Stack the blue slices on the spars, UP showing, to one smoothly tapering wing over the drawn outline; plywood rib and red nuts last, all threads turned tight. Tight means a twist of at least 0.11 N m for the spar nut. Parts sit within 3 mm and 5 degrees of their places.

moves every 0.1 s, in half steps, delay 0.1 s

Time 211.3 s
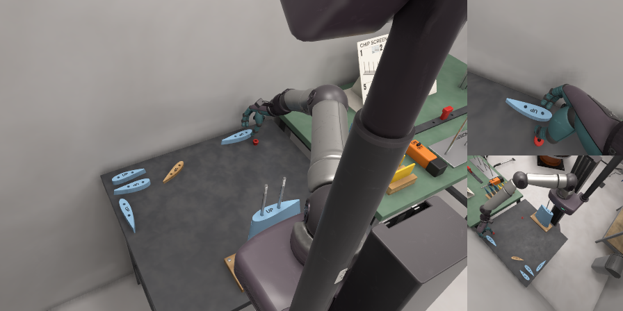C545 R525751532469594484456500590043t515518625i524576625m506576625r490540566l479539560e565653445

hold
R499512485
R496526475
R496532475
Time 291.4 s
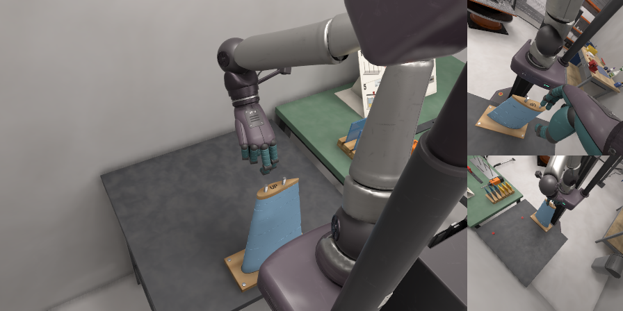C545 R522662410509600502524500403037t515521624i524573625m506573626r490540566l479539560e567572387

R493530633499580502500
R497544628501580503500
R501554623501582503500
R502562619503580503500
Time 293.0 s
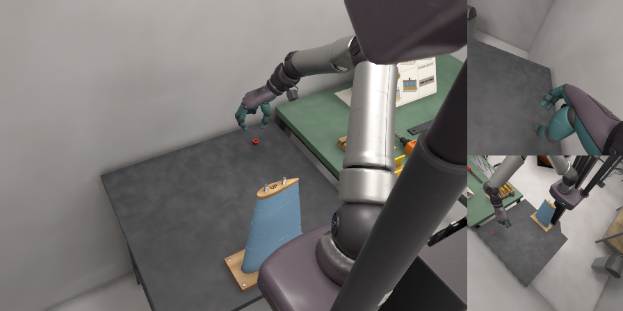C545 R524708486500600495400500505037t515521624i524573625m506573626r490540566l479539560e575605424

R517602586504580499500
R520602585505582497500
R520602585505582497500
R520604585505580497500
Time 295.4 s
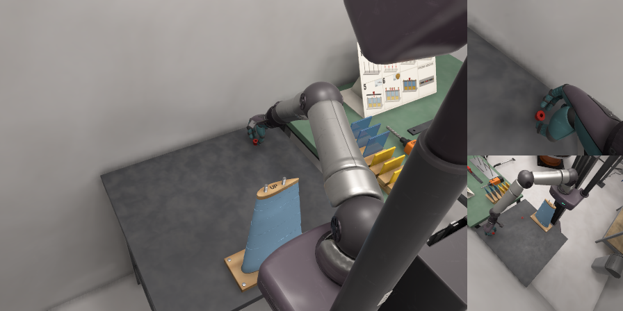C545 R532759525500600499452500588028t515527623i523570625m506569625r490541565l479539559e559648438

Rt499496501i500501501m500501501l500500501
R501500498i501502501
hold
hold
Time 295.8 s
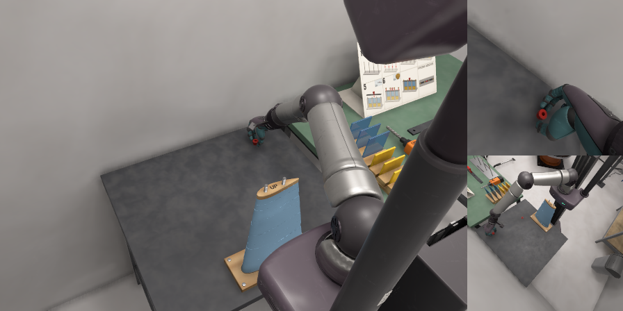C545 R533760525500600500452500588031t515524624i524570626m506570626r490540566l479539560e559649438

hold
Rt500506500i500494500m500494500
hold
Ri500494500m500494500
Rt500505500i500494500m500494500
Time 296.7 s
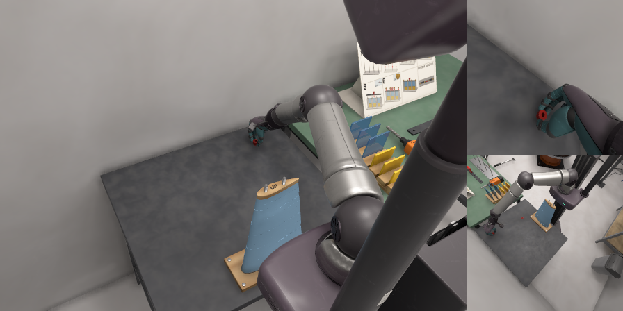C545 R533760525500600500452500588015t515530625i525560626m506560627r490541566l479539560e559649438

Rt502514496i498495498m500495497r500500497l501500497
Rt502514496i499494498
R501484498t501511497m500495498r500500497l501501497
R501462498t500508498i499494498m500496498r500500497
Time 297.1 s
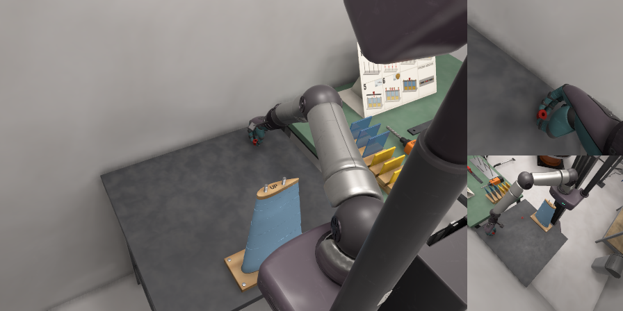C545 R533760525500600500452500588014t515532624i524561626m506560625r490540563l479539557e559648438

R499442485500498500500l500500498
R495432458500494500500r500500497l500500498
R491426425500482500500m500497499l500500498
R487414394500466500500
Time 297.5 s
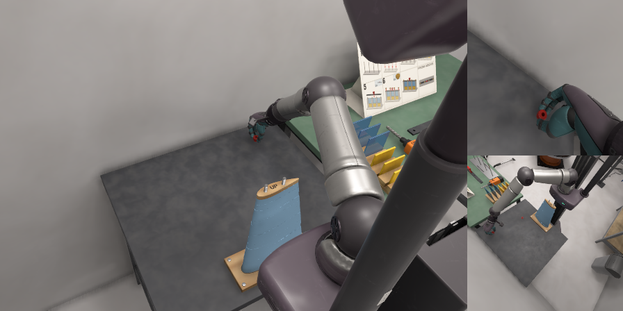C545 R532751522500600500450500587014t515531624i524561626m506560625r490540560l479540554e563635437

R485406377500452500500t500510497r500501497l500501498e577382465
R481402369500442500500t501511496i499494498m500496498e573388457
R480404365500438500500t501513496i499493498m500495498
R480408365498436499500r499501499l500501499
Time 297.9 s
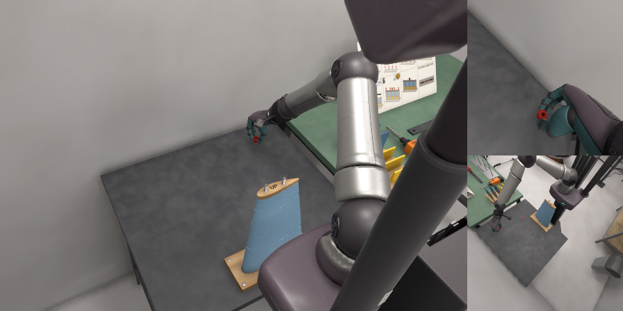C545 R529734499500600501426500567014t515532624i524561626m506560625r491541557l479541552e576616430

R480412360497436501500t501512497
R480414360497436501500r499501499
R478416360497436501500
R476418359498436499500
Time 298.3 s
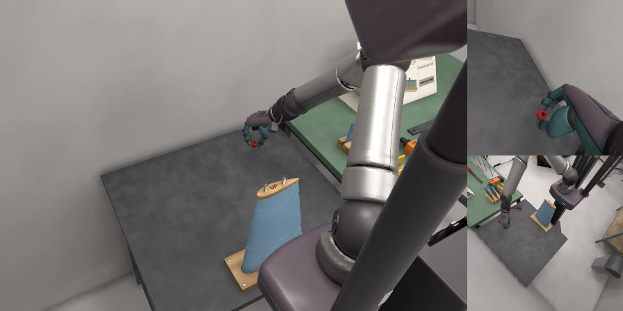C545 R526721479500600501409500541014t515532624i524561626m507560625r490542556l478542551e584601420

R474420358498436499500
R474420356498436499500
R474420356498436499500
R474420356497436501500e484434429
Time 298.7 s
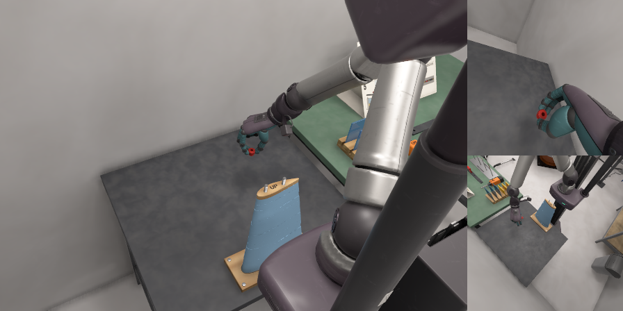C545 R522708456500600501400500505014t515532624i524561626m507560625r490542556l478542551e584589409

R476422357497436501500
R477424355498436499500
R481434361498444499500
R485450370496454499500
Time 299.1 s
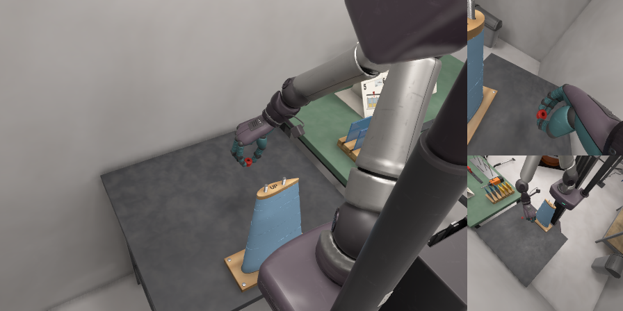C545 R517695432500600501405500469014t515532624i524561626m507560625r490542556l478542551e581578395

R488468391496470499500
R491484415497482501500
R496494444
R498500470t501508498i499495499m499497499r500501500
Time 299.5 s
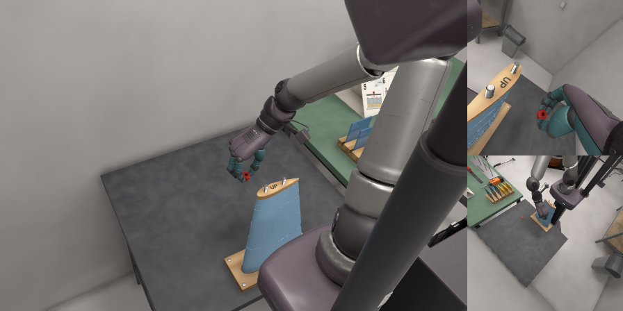C545 R515690414500600501412500452014t515532624i524561626m507560625r490542556l478542551e580573387

R500500487
R501500496498500499500i499494498
hold
hold
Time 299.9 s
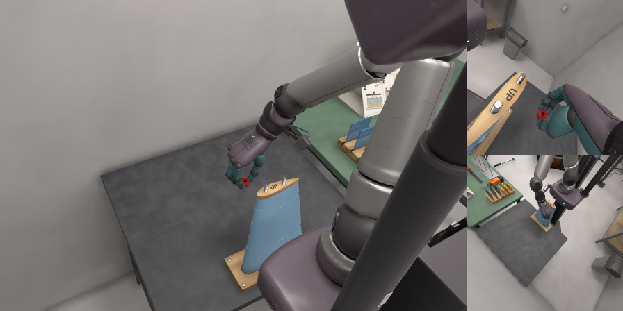C545 R515690412500600500412500452014t515531624i524561626m506560626r490543556l478542551e579573387

hold
R501490498e498492499
R501476498e498476499
R501458498e499460497
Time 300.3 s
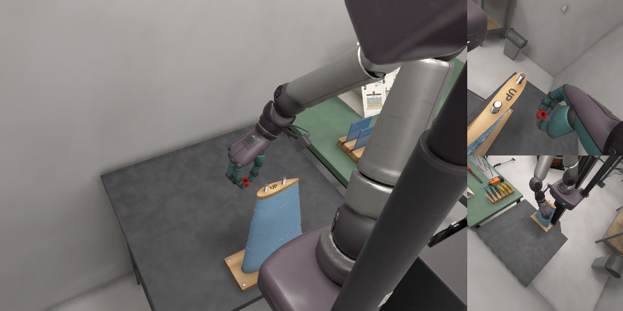C545 R515689412500600500412500452014t515531624i524561626m506560625r490543556l478542551e579572387

R503444499e498448493
R503436499e499442489
R503436499e499442491
R501442498e501444498
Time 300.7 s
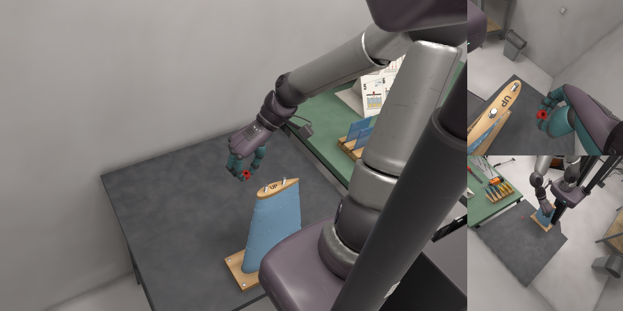C545 R515680412500600500412500452014t515531624i524561626m506560625r490543556l478542551e579563385

R501446498e500446500
R501448498e500448500
R503448499e500450500
R503450499e501450503
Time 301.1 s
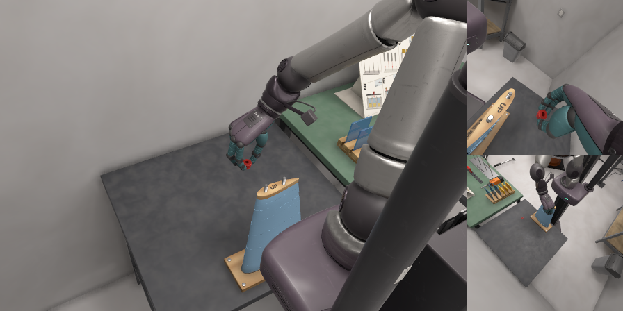C545 R515671412500600500412500452014t515531624i524561626m506560625r490543556l478542551e579554385

R503454499e502452507
R503466499e502460513
hold
hold
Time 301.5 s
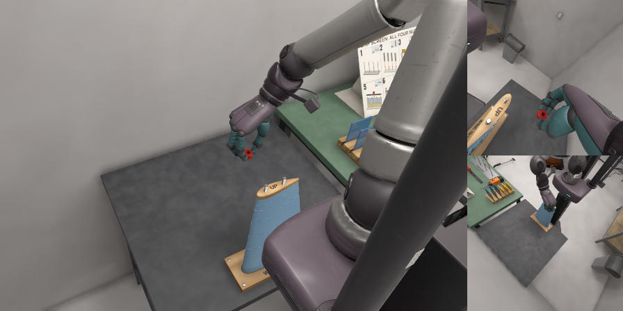C545 R515664412500600500412500452014t515531624i524561626m506560625r490543556l478542551e579547387

hold
R501498498
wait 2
B497500500
B486500500
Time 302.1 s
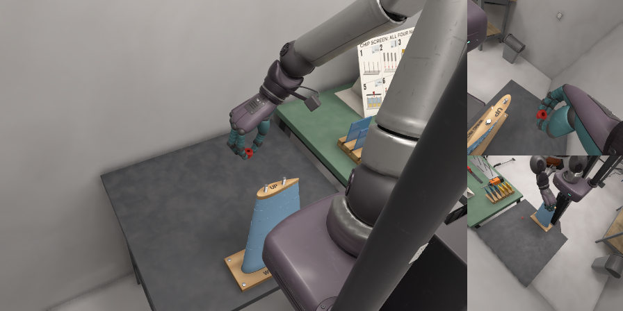C545 R515663412500600500412500452014t515531624i524561626m506560625r490543556l478542551e579547387

B471500500
B461500500
B462500500
B473500500
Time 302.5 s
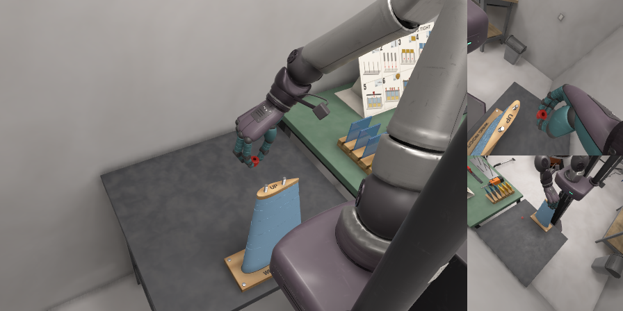C545 R522663398500600500412500452014t515531624i524561626m506560625r490543556l478542551e586546374

hold
hold
hold
hold
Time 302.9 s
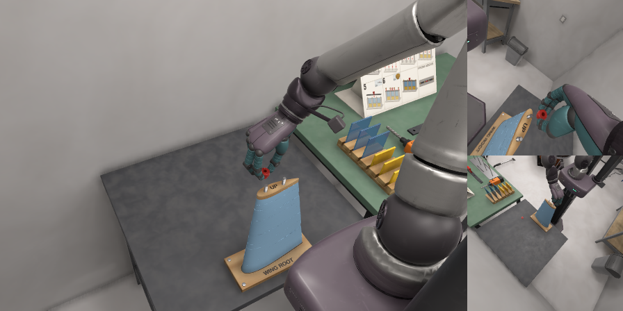C545 R523663397500600500412500452014t515531624i524561626m506560625r490543556l478542551e587547372

hold
hold
hold
hold
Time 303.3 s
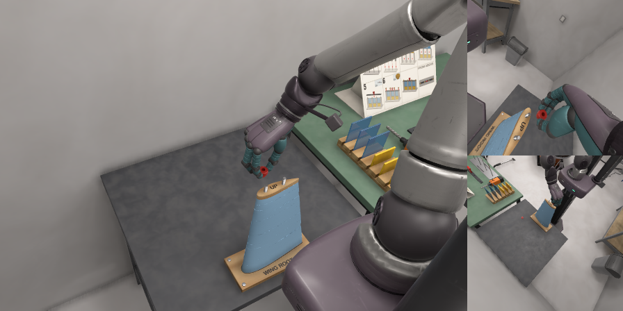C545 R523663397500600500412500452014t515531624i524561626m506560625r490543556l478542551e587547372

Rt500508497
hold
hold
R509504486
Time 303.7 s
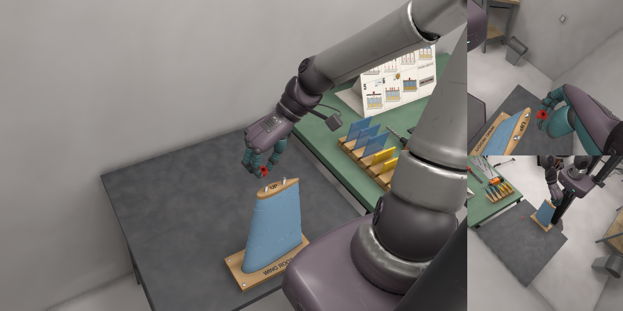C545 R523663397500600500412500452014t514531624i524561625m506560625r490543556l478542551e587547372

R517510476
R517516474502500501500
R515518482
R508516490
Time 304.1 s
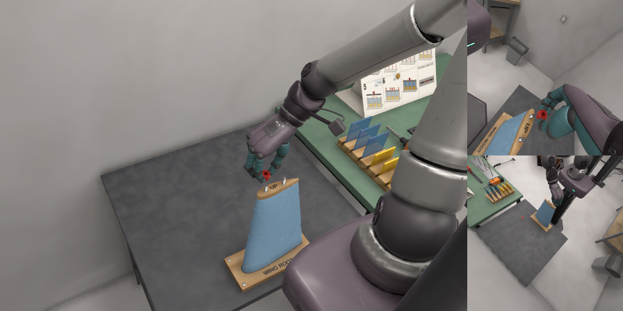C545 R525665394500600500412500452014t514531624i524561625m506560625r490543556l478542551e588546371

R504514495
R501512498
R501512498
hold
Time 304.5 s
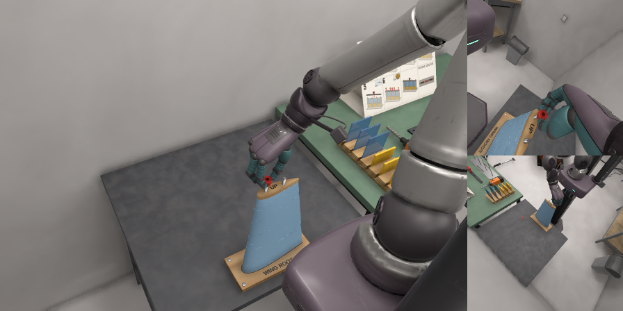C545 R525668394500600500412500452014t514531624i524561625m506560626r490543556l478542551e589548374

hold
R503500499
hold
hold
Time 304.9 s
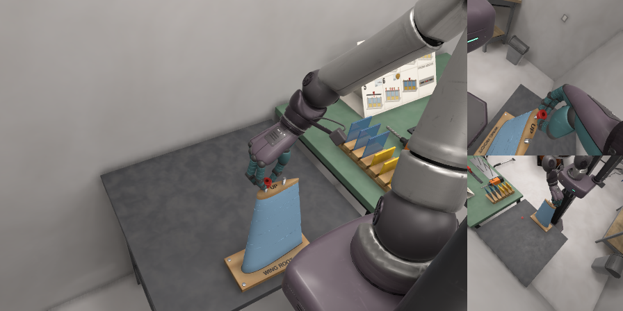C545 R525669394500600500412500452014t514531624i524561625m506560626r490543556l478542551e589548374

hold
hold
R502500501
hold
hold
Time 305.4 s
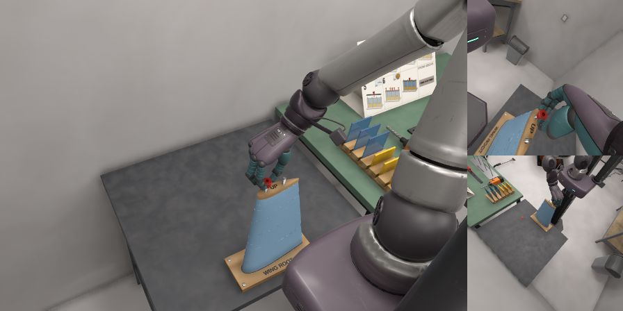C545 R525669394500600500412500452014t514531624i524561625m506560626r490543556l478542551e589548374

hold
R503506499
R503510499
R503514499
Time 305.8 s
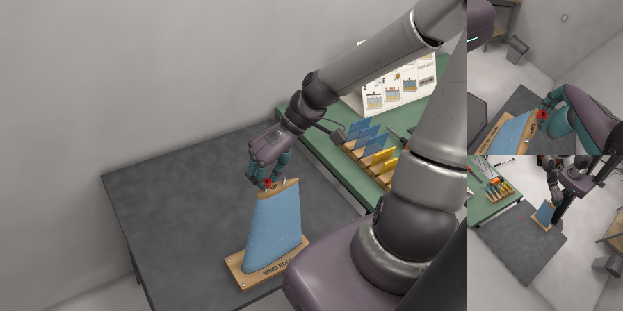C545 R525670394500600500412500452014t514531624i524561625m506560626r490543556l478542551e589548375

R502514501
R502512501500500500500
R503508499
R503504499t502508499
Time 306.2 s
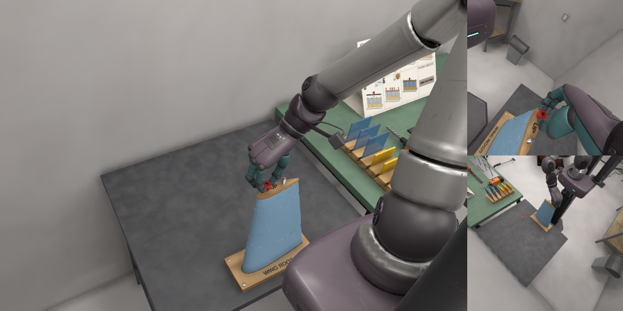C545 R525672394500600500412500452014t514532623i524561626m506560626r490543556l478542551e589550378

R503502499t502509499i498493498
Rt502510498i498492497m500496498
Rt502511497i498491497m500495498
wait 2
R500500500500516500500t503517494i498488496m500493497
R500500500500546500500t503519493m500492496
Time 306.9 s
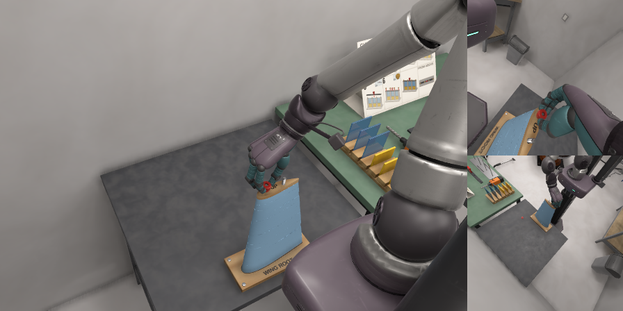C545 R525672394500600500412500453013t514532624i524561625m506560625r490543556l478542551e590550377

R500500500500574500500t503520493i498487495m500491496
R501500498500590500500m500492497
R503502499500582500500
R503502499500562500500t503518494i497489496m500495498
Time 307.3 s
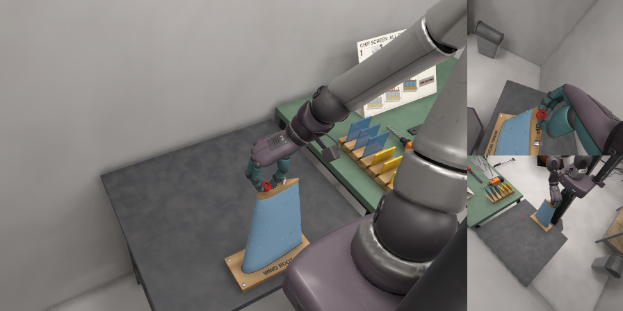C545 R525672394500600500400500496011t514532624i525560625m506558625r490543556l478542551e593547371

R503502499500538500500t504520493i497488496m500494498
hold
R501500498t505520493i497487496
Rm500493497
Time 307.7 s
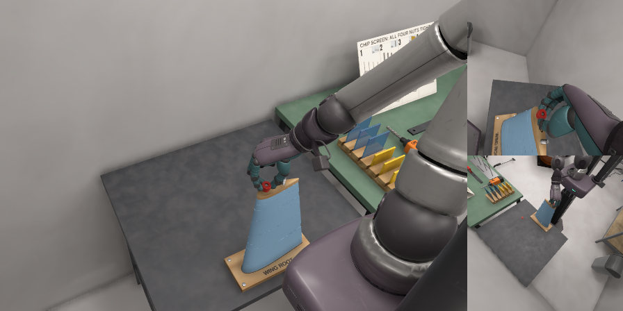C545 R526672394500600500401500513012t514533624i524561625m506558625r490543556l478542551e595547369

hold
hold
R501502498500496500500t502510497i499493498m500497499
R499500497500486500500t499500500i501500500m499500500
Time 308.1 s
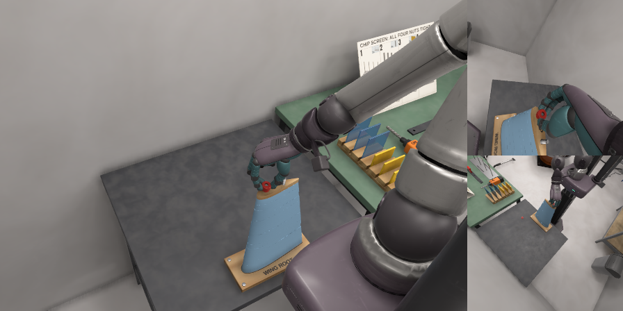C545 R526672394500600500401500513012t514533624i524561626m506558625r490543556l478542551e595547369

R499500497502448501500t500498500i500502500m500502500
R499500497502408501500t500496500i499504500m500504500
R501500498500376500500t500493500i499509500m501511500r500499502l500499501
R503500499499364497500t501493500i499507500r500498504l500499504
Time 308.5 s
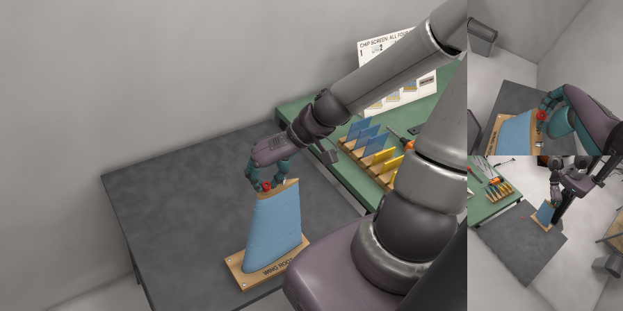C545 R525672394499600501404499472022t514527624i524565626m506563625r490543557l478541551e592548374

R504500499499360497500r500499503l500499503
R504500499501360498500t501499500m500502500r500499506l501499505
R504500499501360498500t500501500e444542574
R504500499501360498500r500499505l500500503
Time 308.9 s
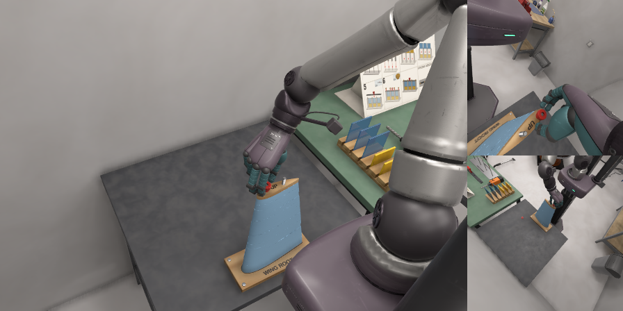C545 R525672394499600501454500411031t515523624i523569626m506570625r490541563l478540557e585555388

R504500499501360498500t500501500r500500502l500500502
R503498499501360498500r500500502
R503498499501360498500
R501498498501358496500l501500501
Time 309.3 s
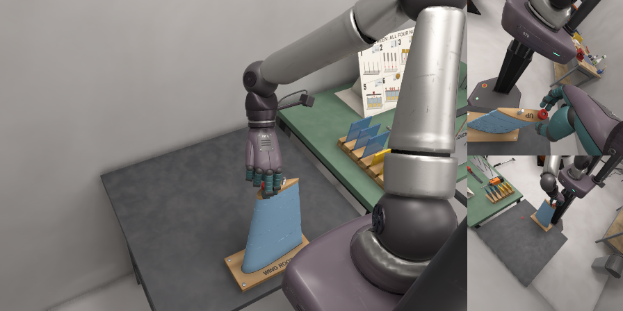C545 R525672394499600500542501409031t515524624i523570626m506570625r490541566l478540559e574561395

R500498500501358496500
R500498500501364498500l501499501
R500498500501396498500
R503498499501434498500e480504502
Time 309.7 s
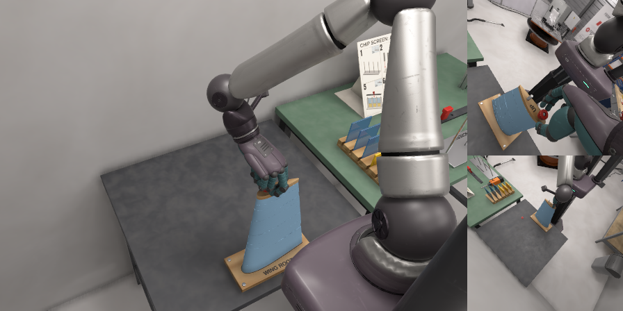C545 R525672394499600500589500454031t515524624i523570626m506570625r490540566l479539560e565562396

hold
R504498499501488498500
hold
hold
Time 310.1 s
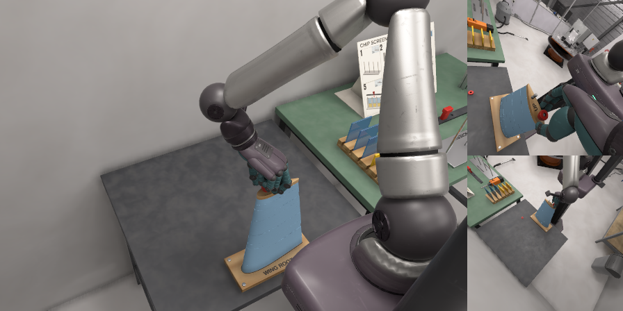C545 R525672394500600500594500467031t515524624i523570626m506570625r490540566l479539560e564563397

R501500498
hold
Rt500505500i500494500m500495500
R504500495499500502500
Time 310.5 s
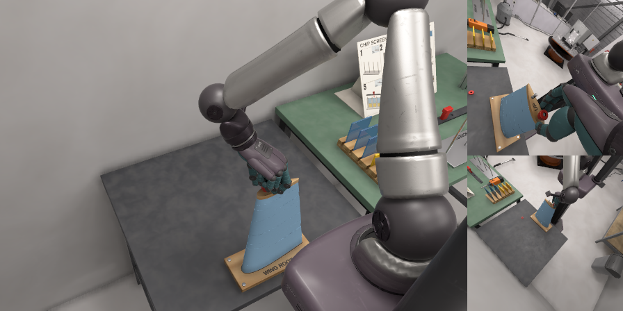C545 R525672394500600500594500467026t515526624i524567626m506567625r490540566l479539560e564563397

R504498493i500494500m500495500
R504498493t500504500i500493500m500495500
Rt500504500i500494500m500495500
Rt500504500i500493499m500495500
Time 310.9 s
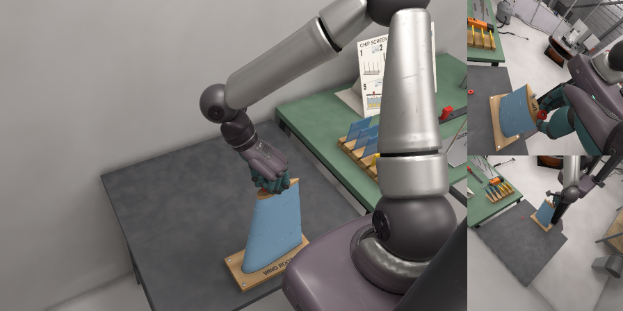C545 R525672393500600500594500467016t515530625i524560626m506561626r490540566l479539560e564563397

Rt500499500i500498499m500495500
R501500498t500505499i499495499m500498499
R501500498502522501500t501514496i498491497m500495497r500500497l500500498
R501500498500558500500t501517495i498490497m499494496
R503500499500594500500r500500497l501500497
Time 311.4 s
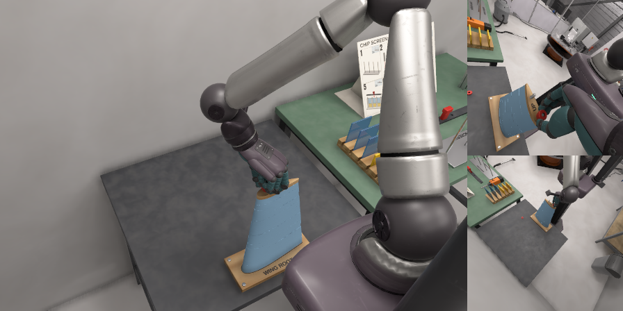C545 R525672393500600500587500450013t515531624i524559626m506559624r490540564l479539558e565563397

R503500499499612502500r500500497l501501497
R503500499499620502500m500495498
R503500497500622500500t503515495r500500497l500500498
R501500498500622500500t503517495i498490497m500494498r500500497l500500498
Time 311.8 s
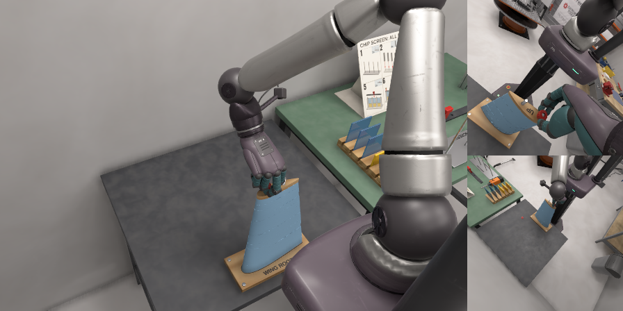C545 R525672393500600501535501406013t514531624i524559626m506559624r490540561l479539555e573562397

R501500498500620500500t503519494i498489496m500493497l500500498
R501498498499620502500t503521493i498488496m500492497r500501497l500501498
R501500498499620502500l500501498
R501500498499622502500
